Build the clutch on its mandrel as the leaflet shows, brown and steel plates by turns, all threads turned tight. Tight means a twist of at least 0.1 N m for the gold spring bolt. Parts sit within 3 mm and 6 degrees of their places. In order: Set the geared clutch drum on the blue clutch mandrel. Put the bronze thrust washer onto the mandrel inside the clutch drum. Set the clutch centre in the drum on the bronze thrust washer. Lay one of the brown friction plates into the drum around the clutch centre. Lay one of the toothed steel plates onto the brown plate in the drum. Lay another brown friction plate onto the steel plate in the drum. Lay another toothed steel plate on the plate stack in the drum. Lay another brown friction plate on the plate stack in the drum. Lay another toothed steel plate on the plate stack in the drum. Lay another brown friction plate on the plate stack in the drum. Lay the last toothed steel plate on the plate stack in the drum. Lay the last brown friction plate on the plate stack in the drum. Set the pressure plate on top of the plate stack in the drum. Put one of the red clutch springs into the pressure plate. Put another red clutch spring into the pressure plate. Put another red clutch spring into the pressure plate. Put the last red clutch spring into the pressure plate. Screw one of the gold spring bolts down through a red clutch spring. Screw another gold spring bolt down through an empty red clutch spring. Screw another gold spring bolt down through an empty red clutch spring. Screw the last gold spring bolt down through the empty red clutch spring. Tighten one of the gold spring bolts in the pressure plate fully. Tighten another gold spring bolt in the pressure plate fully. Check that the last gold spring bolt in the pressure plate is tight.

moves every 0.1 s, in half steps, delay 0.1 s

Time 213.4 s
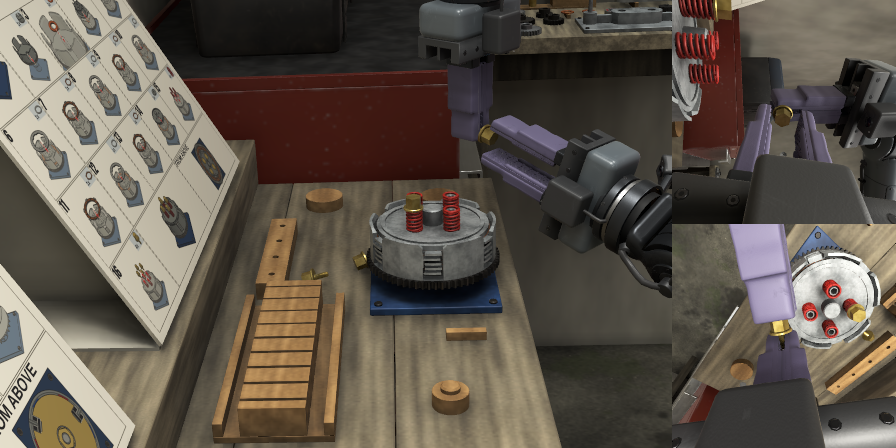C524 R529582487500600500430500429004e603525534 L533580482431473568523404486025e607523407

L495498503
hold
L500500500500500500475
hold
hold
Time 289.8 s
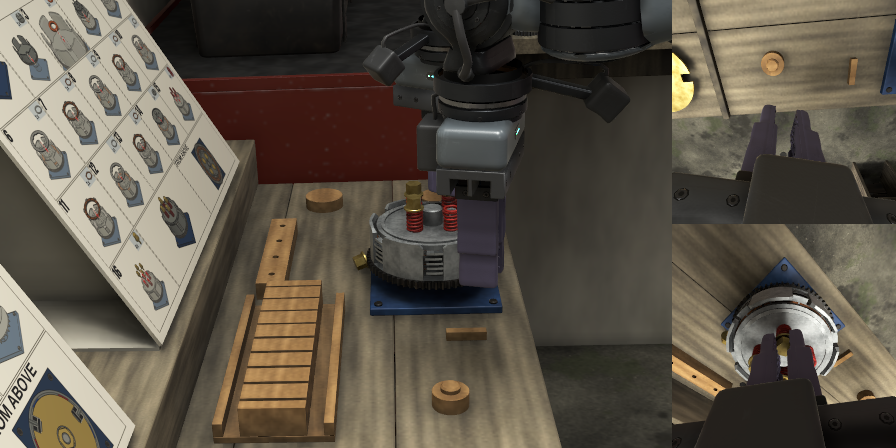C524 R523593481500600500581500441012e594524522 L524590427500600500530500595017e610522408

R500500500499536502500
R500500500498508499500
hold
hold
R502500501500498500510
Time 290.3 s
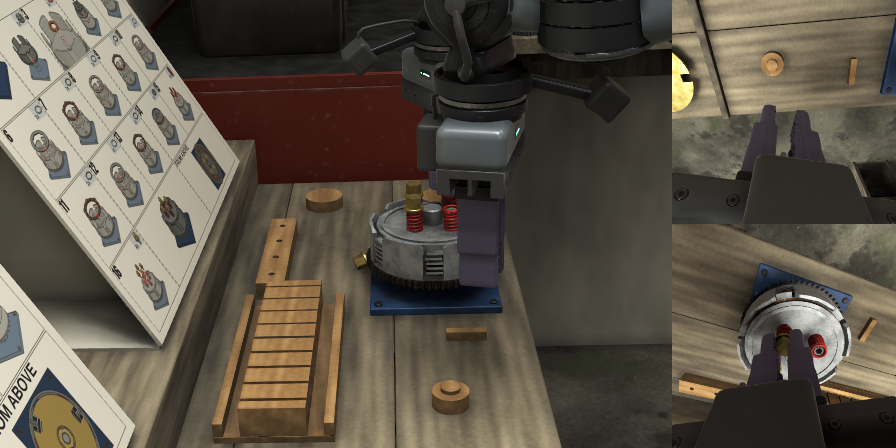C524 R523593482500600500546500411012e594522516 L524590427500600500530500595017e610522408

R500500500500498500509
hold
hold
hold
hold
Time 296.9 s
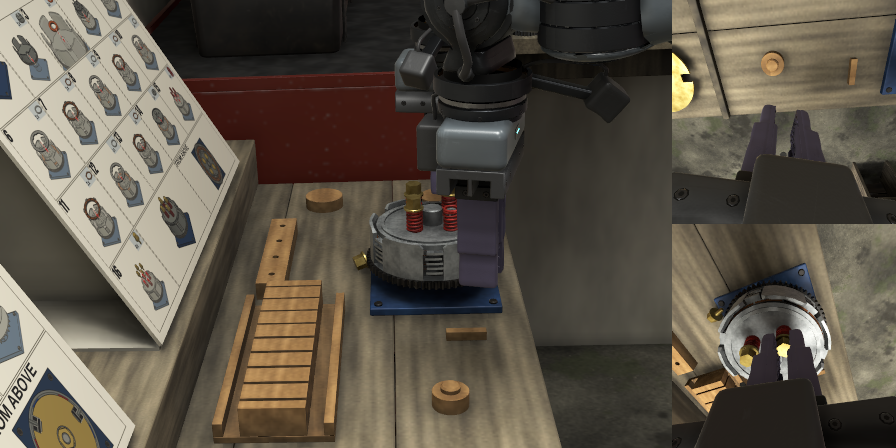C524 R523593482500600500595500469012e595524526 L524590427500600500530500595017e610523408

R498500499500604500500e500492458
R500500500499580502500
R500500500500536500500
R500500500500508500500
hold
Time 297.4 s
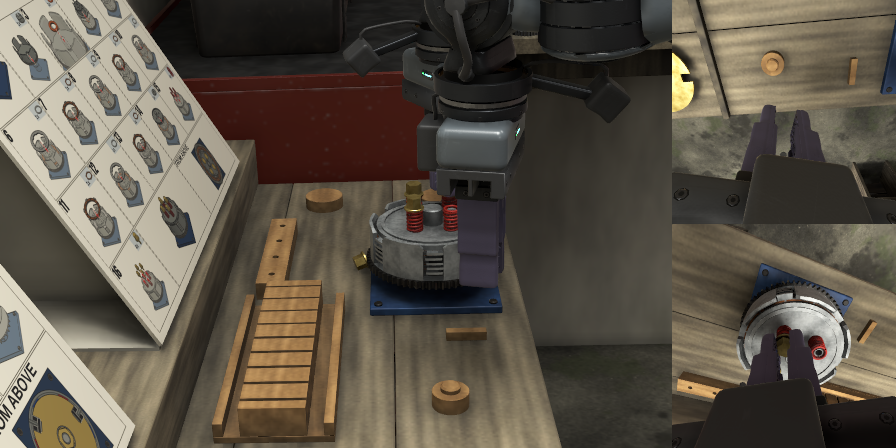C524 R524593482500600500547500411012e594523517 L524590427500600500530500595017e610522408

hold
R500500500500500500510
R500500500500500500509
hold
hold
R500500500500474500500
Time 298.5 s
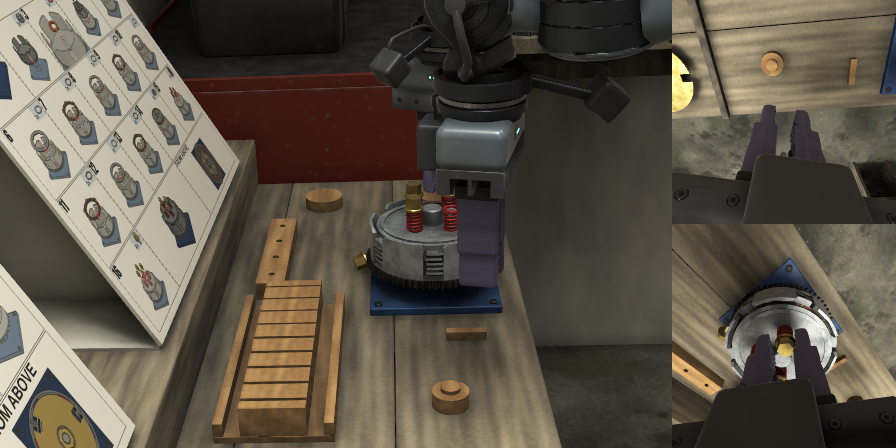C524 R523593482500600500591500459021e594524525 L524590427500600500530500595017e610522408

R500500500499392502500
R500500500498392499500
R500500500498392499500
R500500500500392500500
R502500501500392500500
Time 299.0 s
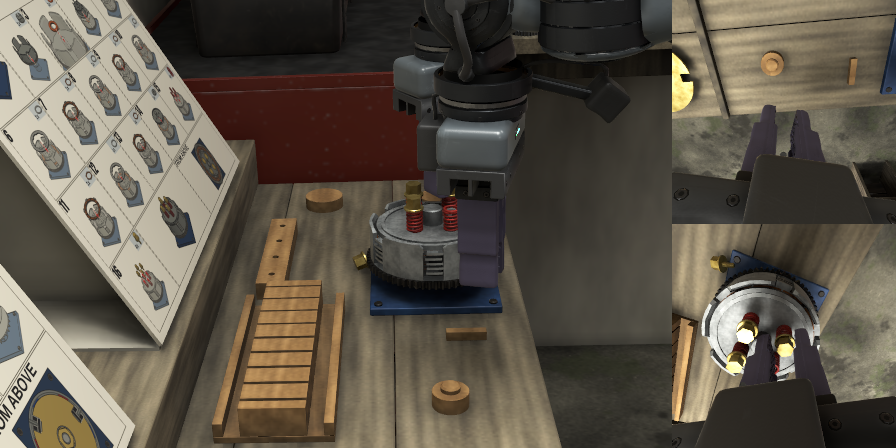C524 R523593482500600500581500559021e596525532 L524590427500600500530500595017e610522408

R501498498498392499500
R500500500500392500500
R500500500500392500500
R498500499500394500500
R500500500500394500500
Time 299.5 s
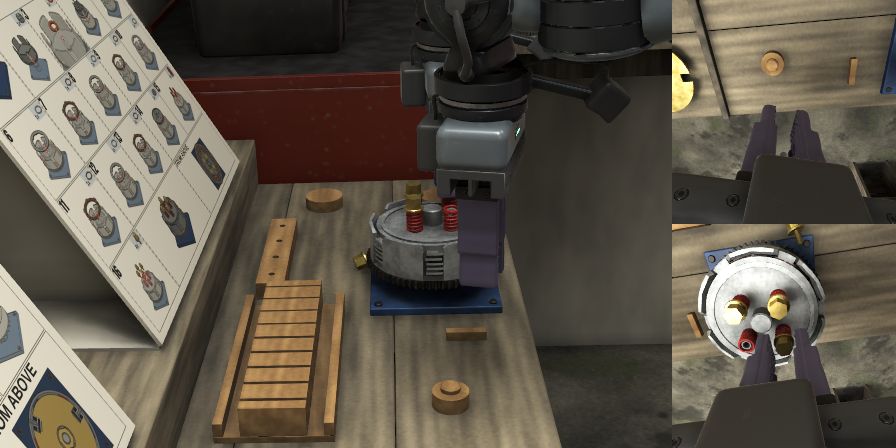C524 R523593482500600500490500599021e595525535 L524590427500600500530500595017e610522408

R500500500501392498500
R500500500501392498500
R499500498498392499500
R500500500500392500500
R500500500500418500500e472498502
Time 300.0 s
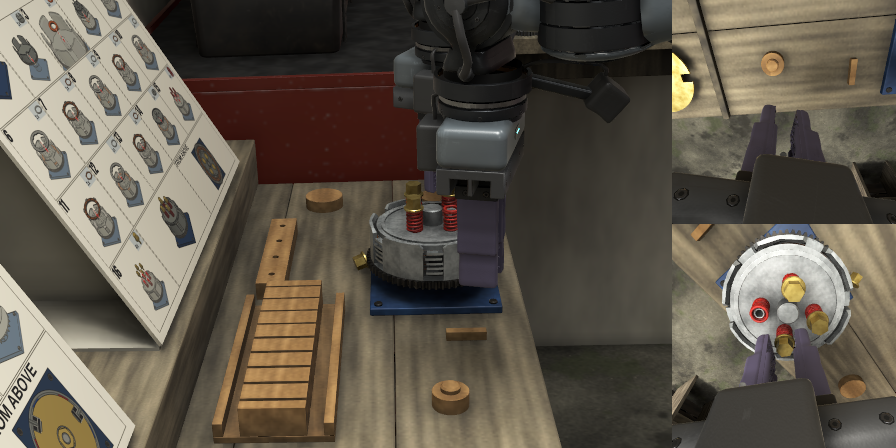C524 R523593481500600500409500541021e591524536 L524590427500600500530500595017e610522408

R500500500500462500500
hold
hold
R501500498501500498479
hold
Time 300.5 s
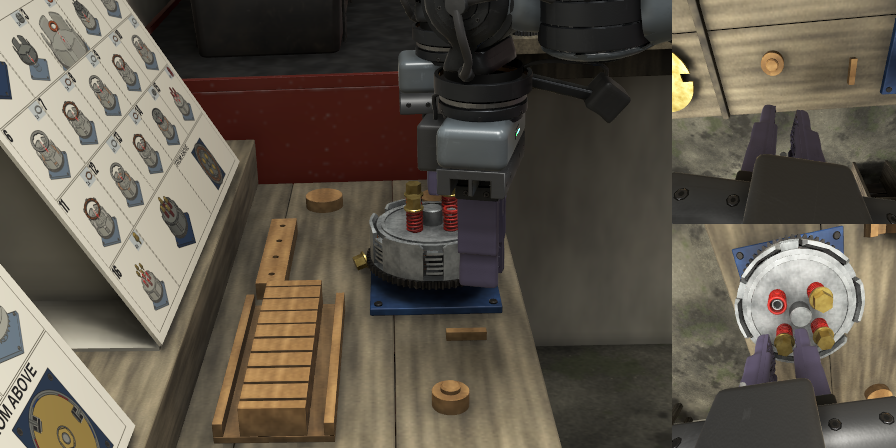C524 R523593482500600500400500504021e588524537 L524590427500600500530500595017e610522408

hold
hold
hold
hold
R499500502499526502500
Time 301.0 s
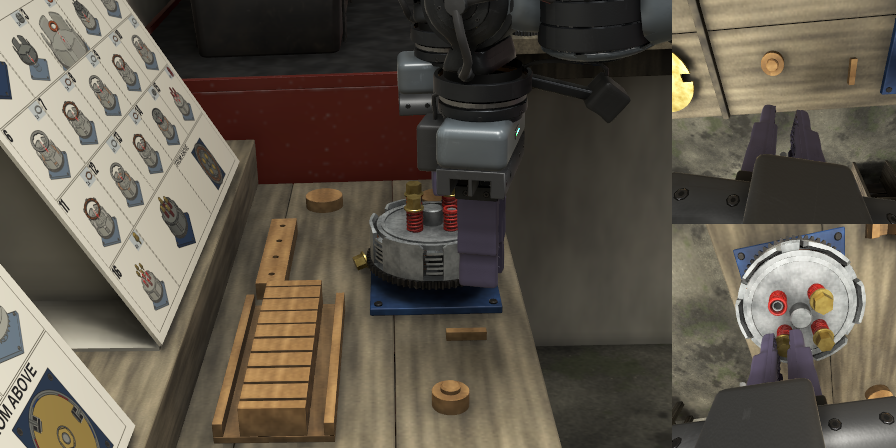C524 R523593481500600500400500504012e587524536 L524590427500600500530500595017e610522408

R499500502499570502500
R500500500500598500500
R500500500500606500500
R500500500500606500500
R500500500498608499500
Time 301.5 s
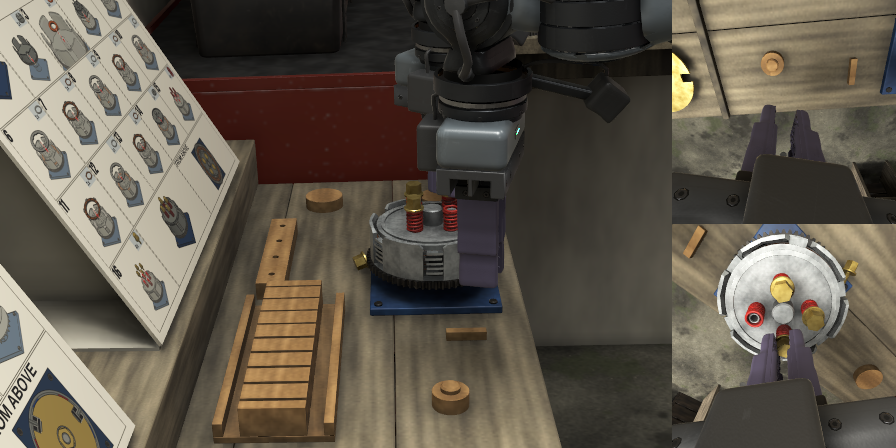C524 R523593481500600500431500572012e592525536 L524590427500600500530500595017e610522408

R502500501500606500500
R502500501500606500500
R500500500500606500500
R500500500500606500500
R500500500498606499500
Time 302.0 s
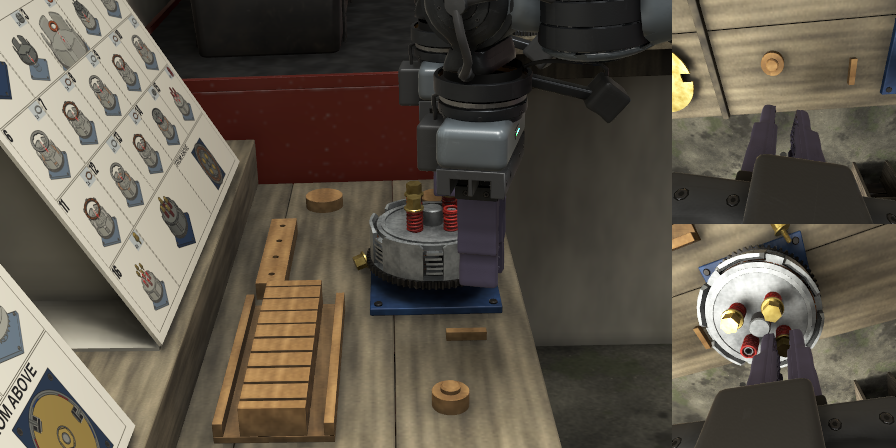C524 R523593482500600501526499597012e595525535 L524590427500600500530500595017e610522408

R500500500500608500500
R500500500500608500500
R500500500500606500500
R501500498499606502500
R500500500500606500500
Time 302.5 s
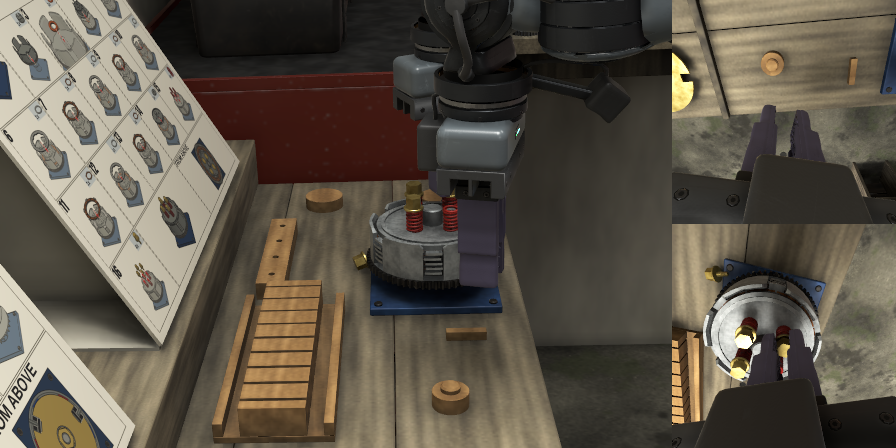C524 R523593482500600500596500527012e596525530 L524590427500600500530500595017e610522408

R500500500500606500500
R498500499500606500500e495498474
R498500499500592500500
R498500499499566502500
R498500499499548502500
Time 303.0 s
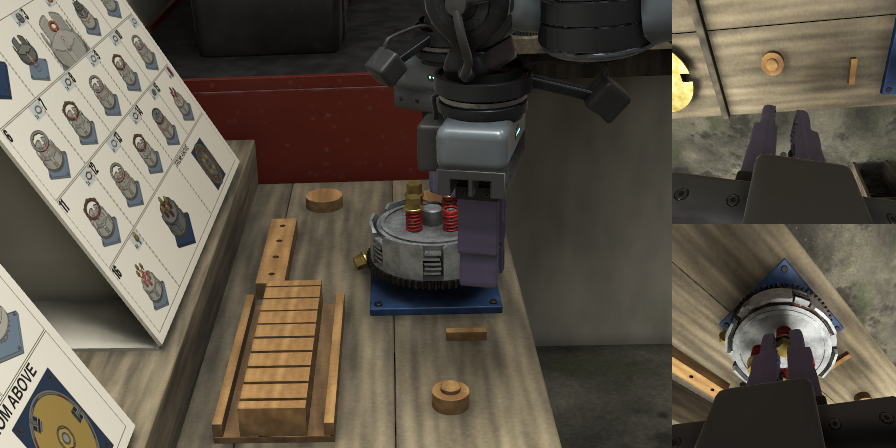C524 R524593481500600500582500443012e594524523 L524590427500600500530500595017e610522408

R498500501500542500500
R498500501500540500500
R498500501500540500500
R498500501500532500500
hold
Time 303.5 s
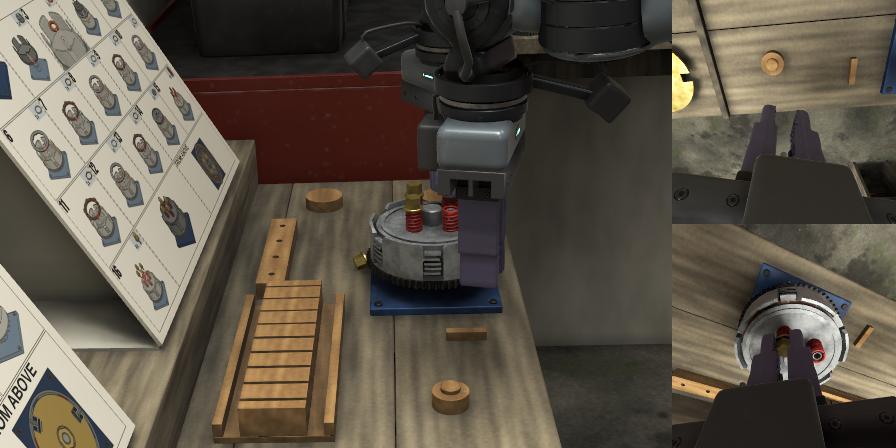C524 R524593481500600500550500413012e594523518 L524590427500600500530500595017e610522408

R498500501499504502500
hold
hold
R498500501500500500510
R498500501500500500509
hold
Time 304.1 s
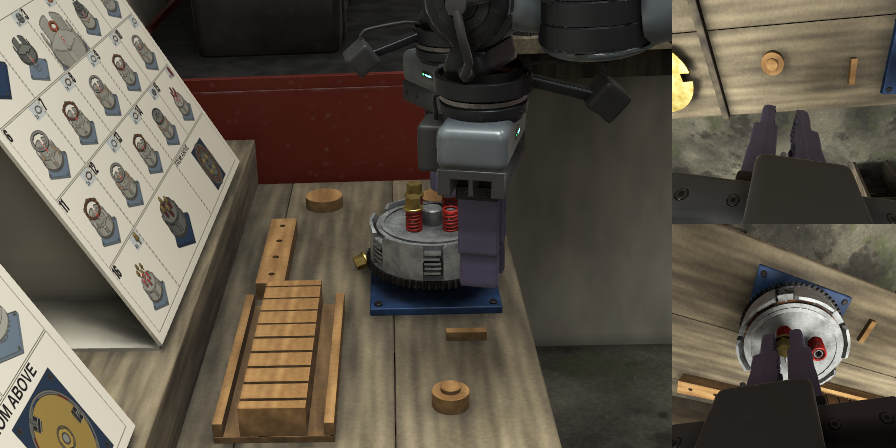C524 R524593481500600500546500411012e594523516 L524590427500600500530500595017e610522408

hold
hold
hold
hold
hold
hold
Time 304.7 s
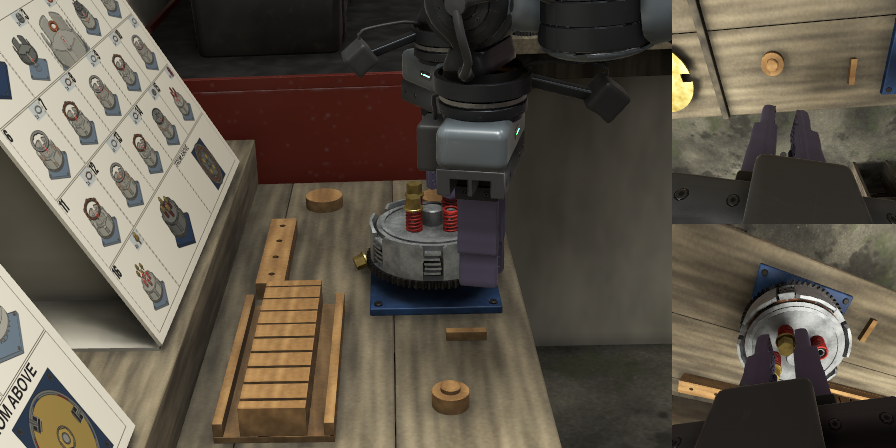C524 R523593482500600500546500411021e594523516 L524590427500600500530500595017e610522408

R500478500e484506533
R500460500500492500500e469510562
R498472501500454500500e481508559
R500492500500412500500e501504538
R502500499500394500500e513504527
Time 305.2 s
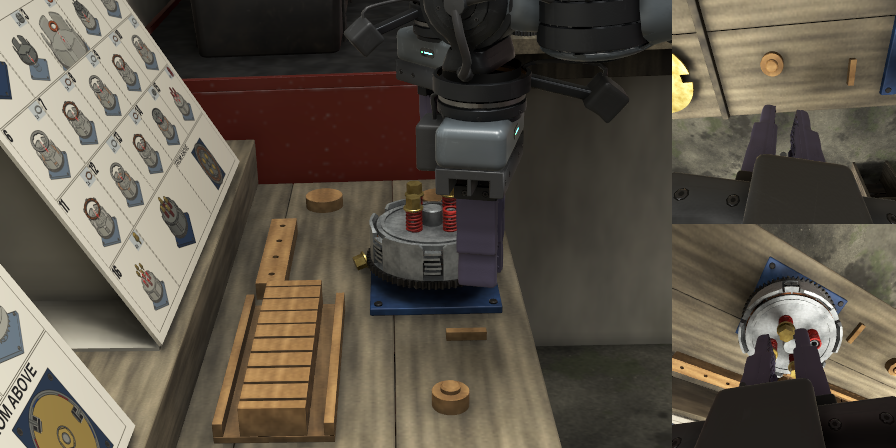C524 R523588482500600500559500419021e590524526 L524590427500600500530500595017e610522408

R500500500500392500500
R499500502500392500500
R500498500498392499500
R500500500498392499500
R498500499500398500500
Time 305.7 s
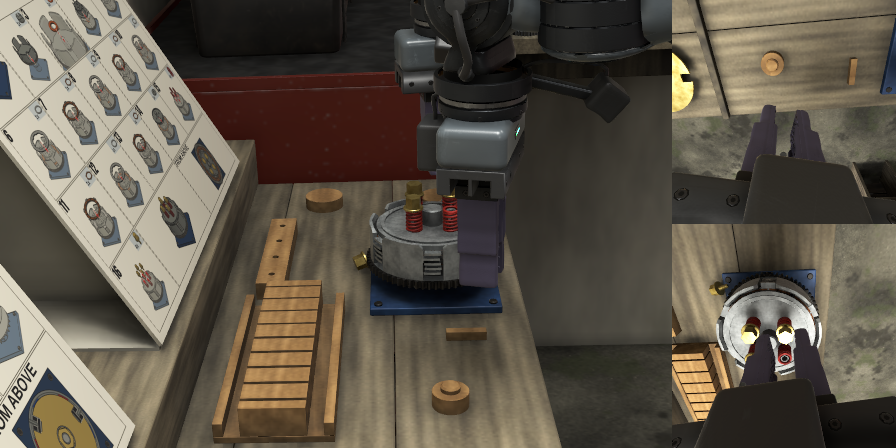C524 R523588482500600500598500521021e594525532 L524590427500600500530500595017e610523408

R486496504500426500500
R470492510500454500503
R461494511500466500500
R461498511500466500500
R463500512498466499500
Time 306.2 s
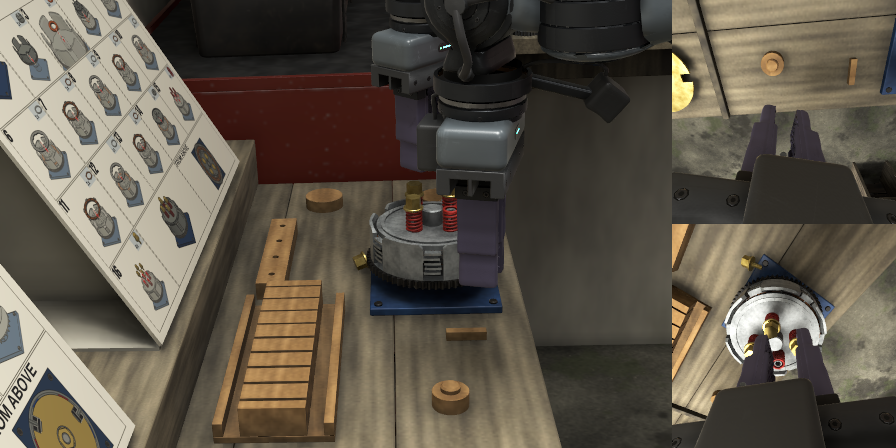C524 R517587484500600500570500571024e592525533 L524590427500600500530500595017e610523408

R461500511498466499500
R459500511500466500500
R461498511500466500500
R461498513500466500500
R463504512500466500503
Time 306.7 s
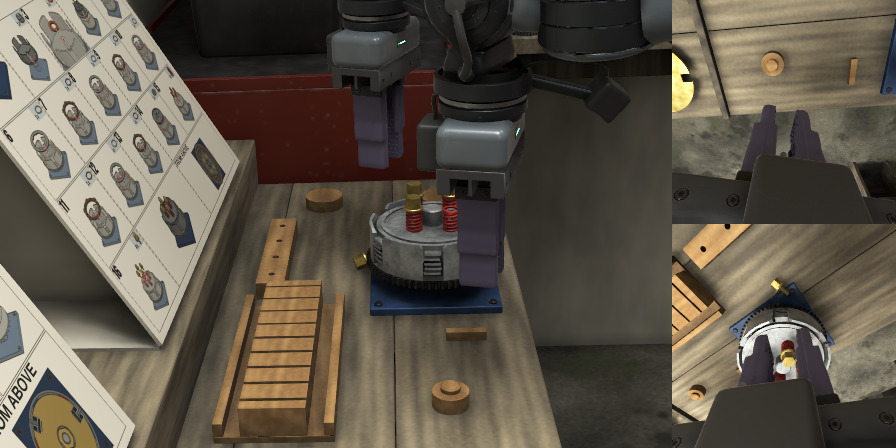C524 R506587487501600500543500590024e586524529 L524590427500600500530500595017e610523408

R466516509499470502500
R474532509499476502500
R484558506500486500500
R493578502500494500500
R498584499
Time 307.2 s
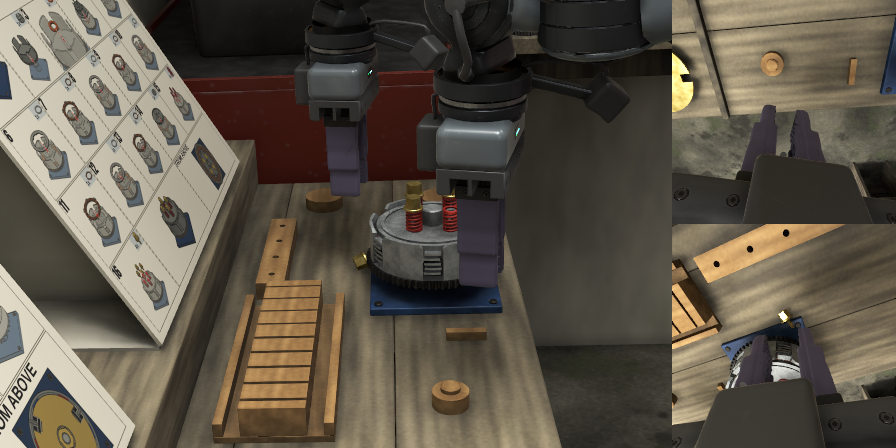C524 R499597489501600500522500598027e580523527 L524590427500600500530500595017e610523408

R499576502
R499544502
R500512500
hold
hold
R502512501
